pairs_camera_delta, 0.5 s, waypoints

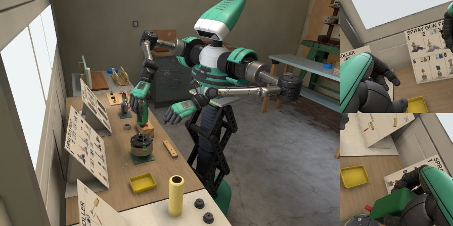R -131 -13 1163, -3 89 46, -42 41 -81, 36, tips 15 21 124, 21 71 126, 4 73 125, -14 72 121, -28 67 109. L -2 40 1059, -46 71 52, 78 5 62, 13, tips 15 -27 124, 15 -67 126, 7 -43 74, -10 -41 66, -22 -39 60. Base. Camera 832, 3 -89 -45

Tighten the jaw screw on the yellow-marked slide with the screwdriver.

R: position x=-15 y=-17 z=+3 rotation rx=+0.3 ry=+3.9 rz=+2.4 grip=-15 thumb thumb_x=+3 thumb_y=+38 thumb_z=-14 index index_x=-1 index_y=-21 index_z=-6 middle middle_x=+1 middle_y=-12 middle_z=-4 ring ring_x=+2 ring_y=-4 ring_z=-1 little little_x=+0 little_y=+0 little_z=+0 | L: position x=+1 y=+0 z=+1 grip=+1 thumb thumb_x=+0 thumb_y=+0 thumb_z=+0 index index_x=-1 index_y=+0 index_z=+0 middle middle_x=-1 middle_y=+0 middle_z=+0 ring ring_x=+0 ring_y=+0 ring_z=+0 little little_x=+0 little_y=+0 little_z=+0 | base forward=+0 left=+0 turn_left=+0.0
